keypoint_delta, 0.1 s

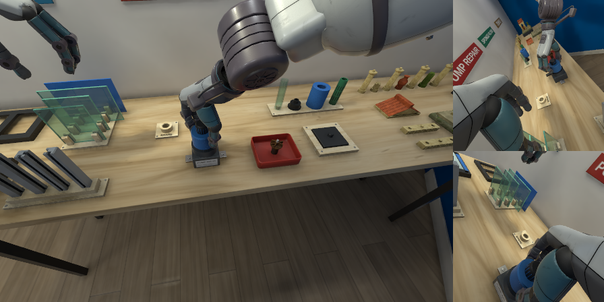R -57 323 340, 1 100 0, -66 1 75, 49, tips 22 22 153, 29 93 155, 6 89 154. L -386 181 395, 0 100 0, -93 -1 -36, 64, tips 21 -16 153, 30 -100 155, 5 -100 155. Camera 1266, 0 75 66, 100 0 0

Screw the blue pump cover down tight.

R499500498475500504524500500t506544487i500471493m501485495 L500500500495500498503500501t500500500i500500500m500500500
